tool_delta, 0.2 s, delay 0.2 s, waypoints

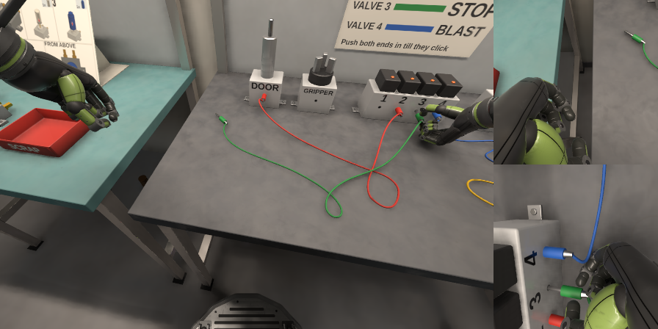R 480 348 473, -46 34 82, 47 88 -10, 9, tips 17 30 106, 17 65 108, 7 43 74, -10 40 66, -21 39 60. L -248 239 300, 42 88 -24, 22 -35 -91, 13, tips 17 -27 106, 17 -66 108, 6 -43 74, -10 -41 66, -22 -39 59. Base. Head 0 49. Camera 392, 0 76 66, 100 0 0

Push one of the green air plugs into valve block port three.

R500500500500500500493t500504500i500495500m500500499r500500500l500500500 L500500500500500500501t500500500i500500500m500499499r500500500l500500500 B500501500 E500500
